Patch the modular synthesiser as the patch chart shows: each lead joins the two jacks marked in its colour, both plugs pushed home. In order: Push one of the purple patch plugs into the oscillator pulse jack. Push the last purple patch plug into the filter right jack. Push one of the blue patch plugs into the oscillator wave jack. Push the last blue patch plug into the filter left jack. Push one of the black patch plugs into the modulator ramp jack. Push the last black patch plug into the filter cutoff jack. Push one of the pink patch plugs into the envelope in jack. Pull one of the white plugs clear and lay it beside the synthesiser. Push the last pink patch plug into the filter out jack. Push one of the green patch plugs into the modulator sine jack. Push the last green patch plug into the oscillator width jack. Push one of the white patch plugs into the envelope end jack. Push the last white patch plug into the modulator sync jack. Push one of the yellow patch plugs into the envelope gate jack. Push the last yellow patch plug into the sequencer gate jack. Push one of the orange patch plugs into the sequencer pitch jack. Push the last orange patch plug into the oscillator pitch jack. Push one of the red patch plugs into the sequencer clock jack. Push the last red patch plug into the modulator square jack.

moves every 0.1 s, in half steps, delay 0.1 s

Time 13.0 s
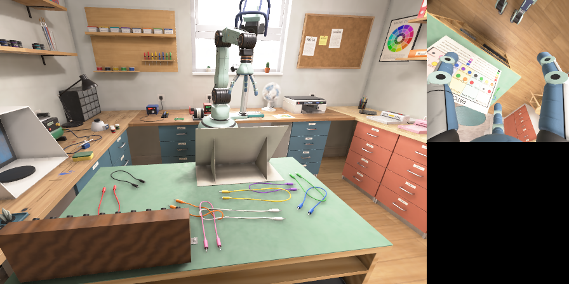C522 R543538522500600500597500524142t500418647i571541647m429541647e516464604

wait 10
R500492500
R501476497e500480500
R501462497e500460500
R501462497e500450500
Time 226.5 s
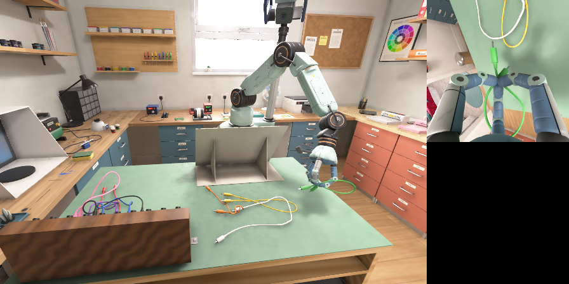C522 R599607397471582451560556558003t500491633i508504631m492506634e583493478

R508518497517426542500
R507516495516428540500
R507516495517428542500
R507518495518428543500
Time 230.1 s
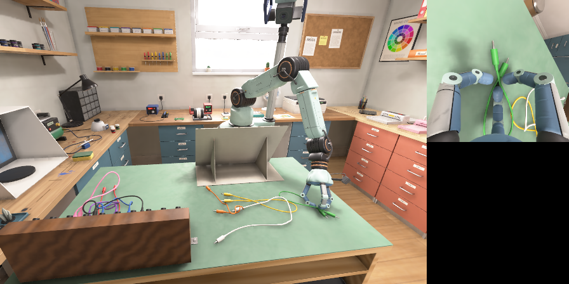C522 R605630394487579440407469479020t500482633i516509633m485509633e586507470

hold
hold
hold
R501488502
R501476504
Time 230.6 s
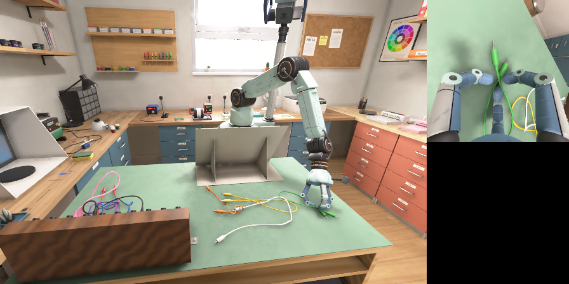C522 R605630394487579440407469479020t500482632i516509633m484509633e586507470

R497466514
R495466521
R496472519
R497480514
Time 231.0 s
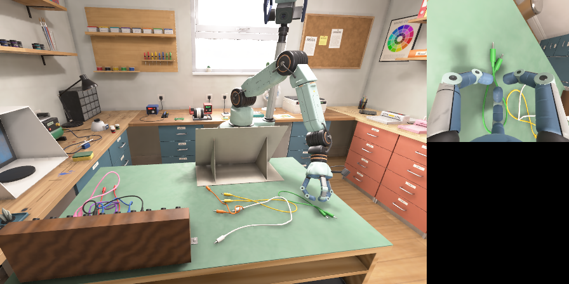C522 R604623397488579440407470479020t500482633i516509633m484509633e585501473

R498490508
hold
R500500500
hold
R500500500500496500500
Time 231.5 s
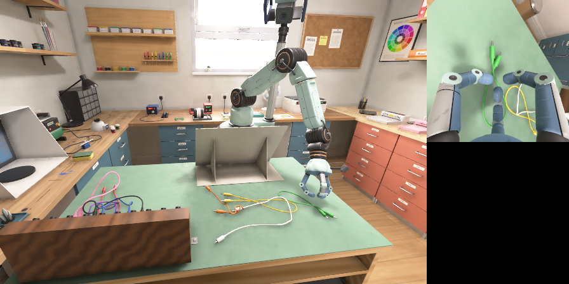C522 R604621399487579440407469479020t500482633i516509633m484509633e585498475

R501498494501482502500
R502496489501468502500
R501496484503456501500
R503498483503446501500
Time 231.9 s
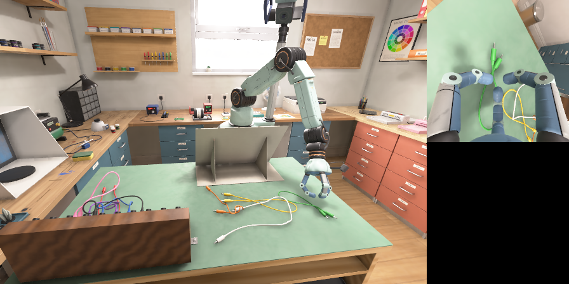C522 R604620398494579439411469468020t500482633i516509633m484509633e583497474

R505498482503444501500
R504498485503450501500
R502498489503468501500
R501498494501488502500
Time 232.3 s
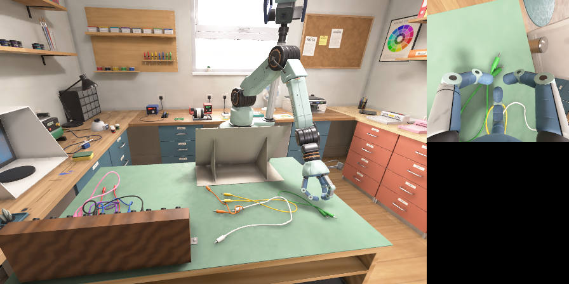C522 R606620394517580443430469436020t500482633i516509633m484509633e575496472

hold
hold
hold
R498492494500516490500
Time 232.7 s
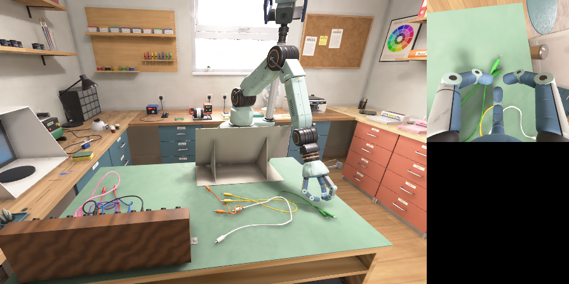C522 R606620394519581444434469432020t500482633i516509633m484509633e574497471

R498484490501534480500
R500484493504552471500
R502492496507568461500
R502496496508574458500
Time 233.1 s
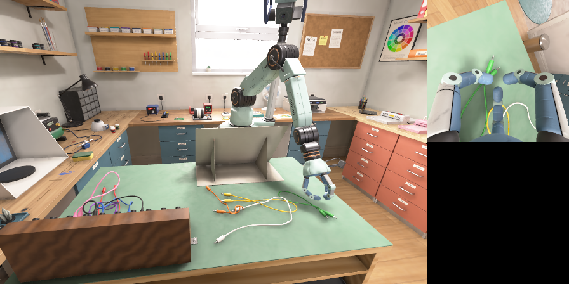C522 R606617392517579441416480449020t500482633i516509633m484509633e574495472

R499496496508574458500
R501494497508576458500
R502494496506576459500
R502496496505574458500
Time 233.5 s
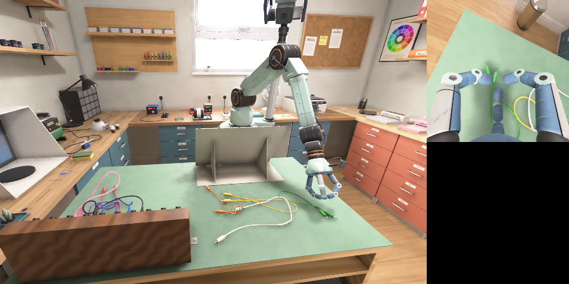C522 R606616391508579439401512502020t500482633i516509633m484509633e577496473

R502496496505574458500
R501494494505576458500
R501496494505576458500
R501496494504574461500
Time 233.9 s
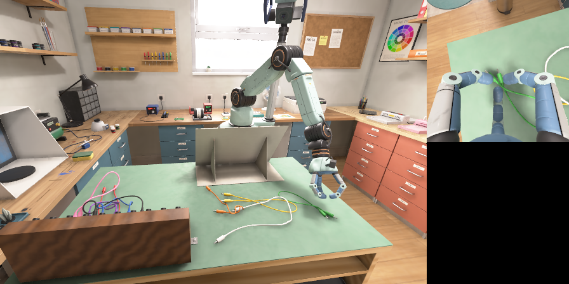C522 R606615390499580440427540555020t500482633i516509633m484509633e580496474

R501496494505574458500
R501498494505574458500
R503498493506574459500
R503498493508574458500
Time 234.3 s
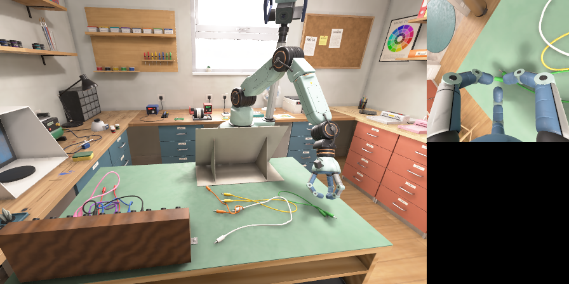C522 R606614389493584446483553583020t500482633i516509633m484509633e581498473

R503500493509574457500
R501502494509574457500
R501502494509574457500
R501502494512574458500
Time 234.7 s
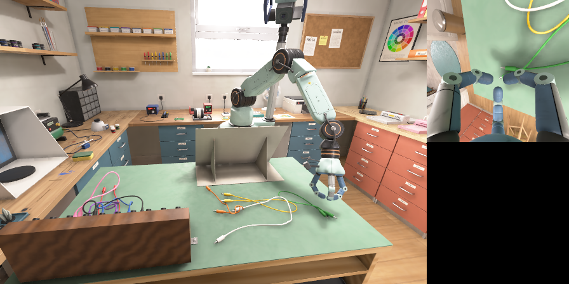C522 R606615388493589455546543578020t500482633i516509633m484509633e580500472

R501504494513572459500
R501504494515572458500
R499504496516572457500
R499504496516574457500
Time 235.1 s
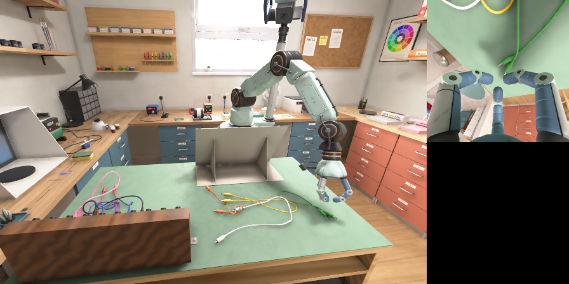C522 R607616387500594467590515541020t500482633i516509633m484509633e577502469

R499504496519574457500
R501506497522572458500
R501506497524570457500
R501506497526570457500
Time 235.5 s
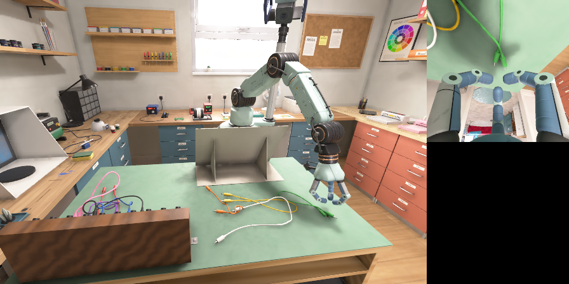C522 R607617387514596476597482487020t500482633i516509633m484509633e573504466

R498504497528570459500
R498506497529570458500
R499506498529568458500
R499508498532568458500
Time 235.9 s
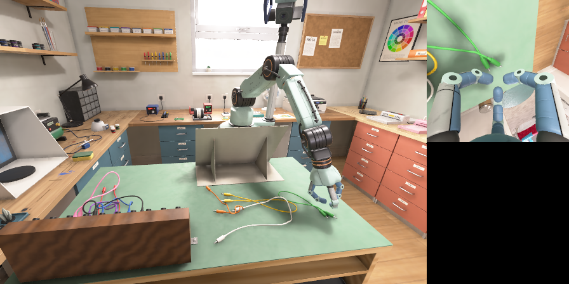C522 R608618386534593483567464435020t500482633i516509633m484509633e567507463

R499508498530566459500
R502514499524548468500
R503518498515530480500
R504514499508514490500
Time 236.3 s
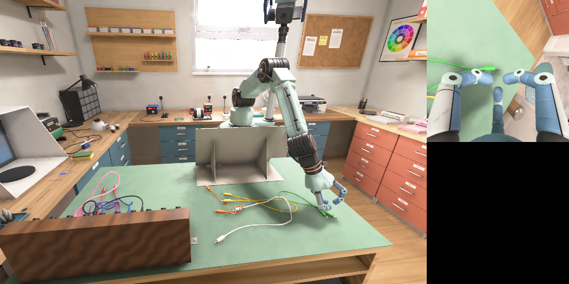C522 R608620386551585483520469407020t500482633i516509633m484509633e562509460

hold
R500500500
R500500500500500500500
hold
R503502501
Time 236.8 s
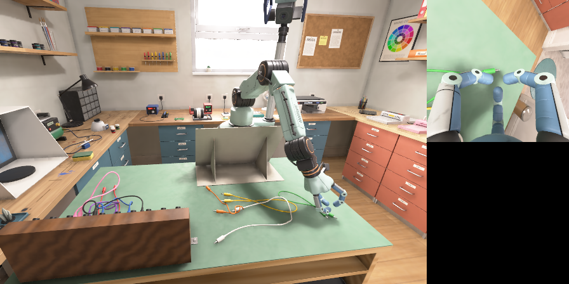C522 R609621386553583483512472405020t500482633i516509633m484509633e562511459

R511512502500502500500
R519524504500506500500
R521528502500508500500
R516526501500506500500
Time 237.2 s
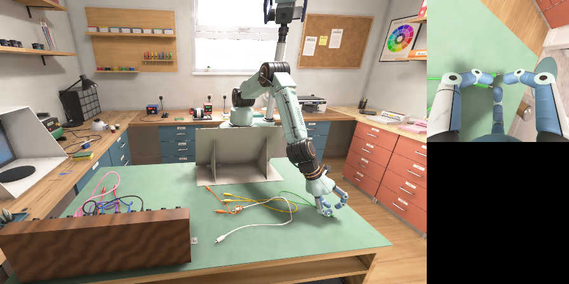C522 R612625386553583481509472404020t500482633i516509633m484509633e563512459

R508522502
R503520501
R502518499
R502518499
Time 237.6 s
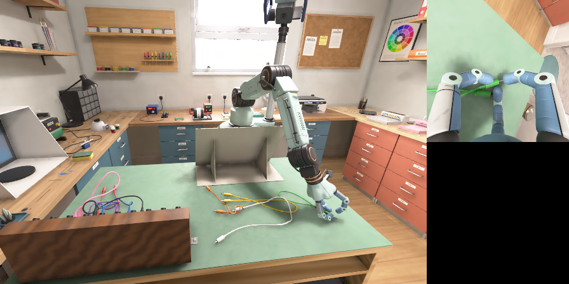C522 R614629387552583480508472404020t500482633i516509633m485509633e565516458

R501514502m500499500
hold
hold
Rm498497501
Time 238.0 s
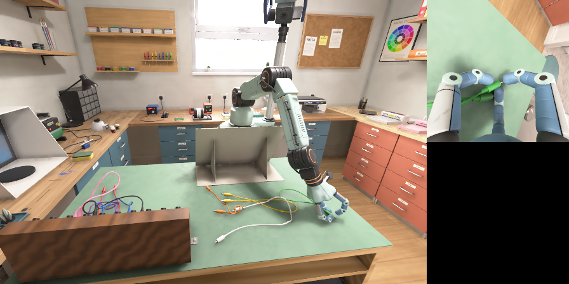C522 R614631386552583480508472404019t500483632i516509633m486511632e565517458

Rt500498501m497497501
Rt500504501i496497500m502495501
hold
Rt500499500i496497500m499498500
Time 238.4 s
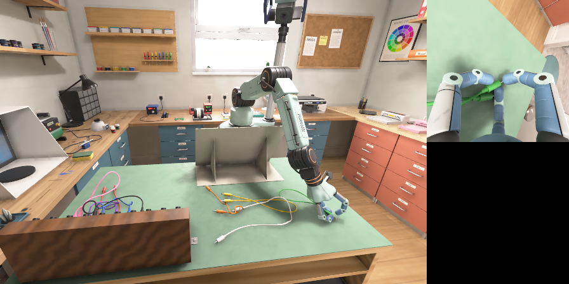C522 R614631387552583480508472404016t500484633i514508633m487510633e566517458

Ri496498500
Ri496498500
Rt500498501i495498500
Ri495497500
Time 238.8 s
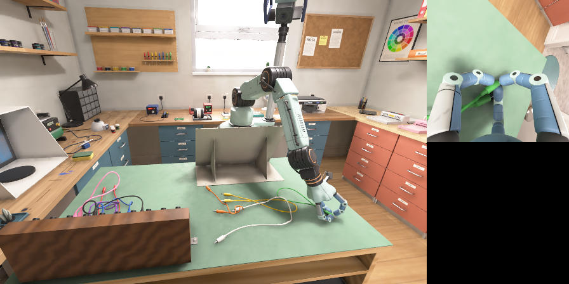C522 R614631387552583480508473404012t500484631i510505633m487509632e566517458

Ri495497500
Rt500500501i499499499m501499500
Rt500504498i495497495m505496496
Rt500507496i491495491m509494493
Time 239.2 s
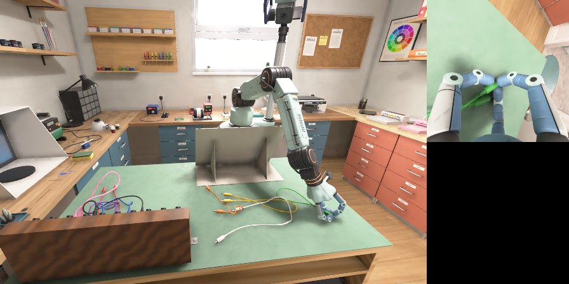C522 R614631387552583480508472404010t500485632i506504633m487509632e566517458

Rt500508496i490495492m510493493
Rt500506497i492497495m510493493
Ri494498498
Rt500506496m510493492
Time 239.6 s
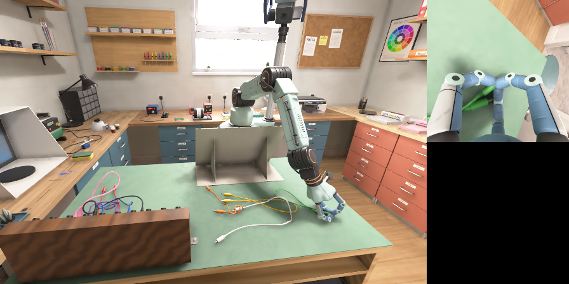C522 R614631387552583480508472404005t500487631i503501629m488508632e566517458

Ri495499497
hold
hold
R500488500499500498500
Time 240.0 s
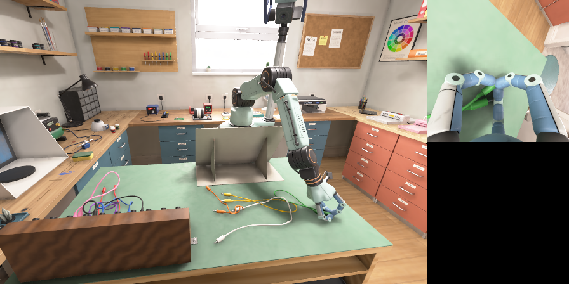C522 R614631387552583480508472404005t500487631i503501629m488508632e566517458

R500468500t500506495i495500498m510492491
R498440501501500497500t500505496i498501501m509493493
R493420505504500495500t500502500i498499500m502497500
R491404508505502494500t500503500i497498499m503497499
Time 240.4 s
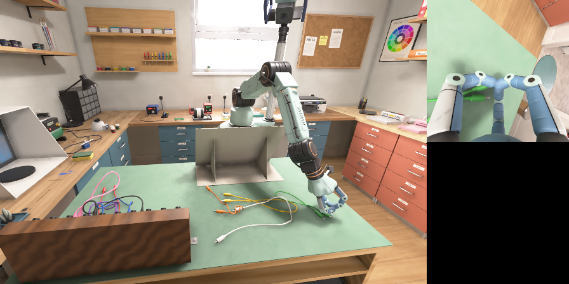C522 R613622387554582480507472404000t500489630i502501629m492506629e565512460

R490398510505502494500t500502503i501501504m500498503
R488396511507500495500t500503502i501501503m501498503
R488396511507500495500t500504501m502498502
R488394511507500495500t500506499m505497499
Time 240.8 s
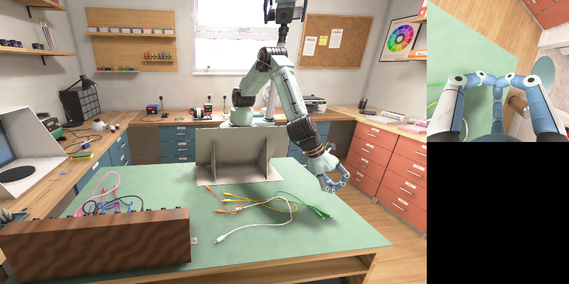C522 R611600389556581482505475403001t500489634i503502632m490506634e561498466

R488412511t500506499m506497499
R495454506503500501500t500503497i497498498m504498497
R500490500t500504497m505497496
R502502499
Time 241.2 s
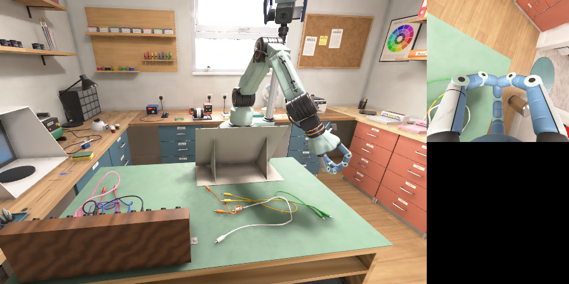C522 R609585391557580484504478403000t500491634i504503633m492504634e559489473

hold
hold
R507508500t500502498i499498498m503499497
R518524502503498501500t500496498i505502499m498501498
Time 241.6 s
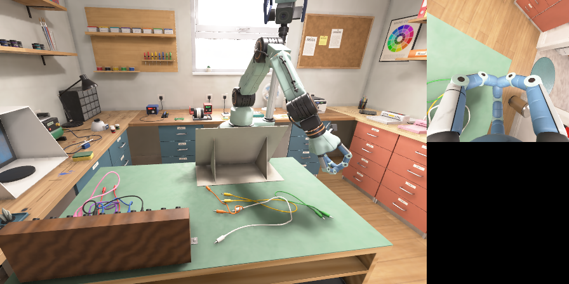C522 R609585391557580484504478403000t500492634i504503633m492504634e559489473

R534544503511506512500t500491499i511505500m493504499
R548558506517524527500t500491500i512506501m492505500
R557568509516538537500t500494500
R563572510509546538500i504502500m497502500
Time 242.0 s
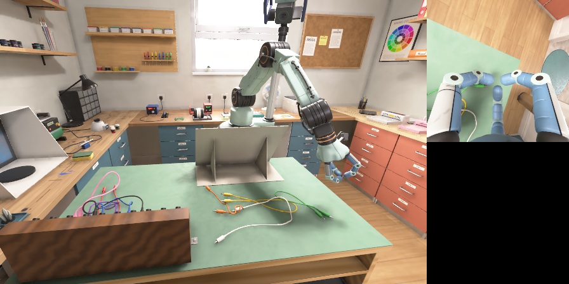C522 R617596392544589486495487401017t500483633i514508633m486508633e565493471

R562570508500546532500
R556566507494540523500m501500500
R545554508493526515500
R531538506
